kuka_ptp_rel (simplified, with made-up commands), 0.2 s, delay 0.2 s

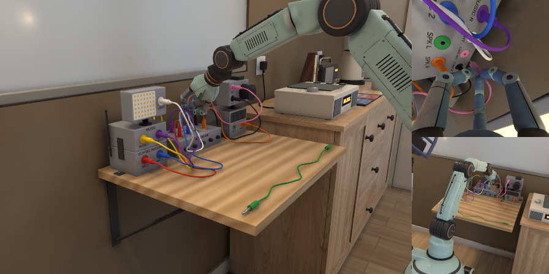R joints 7 22 78 -5 19 2, 744 -102 127, 72 -14 -68, 68 -1 73, 7, tips 0 -18 146, 10 3 144, -6 1 142. Torso joints 21. Base. Camera 17 776 348, 58 -77 -28, -80 -60 0

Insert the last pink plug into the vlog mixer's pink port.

GRIP(0.0)
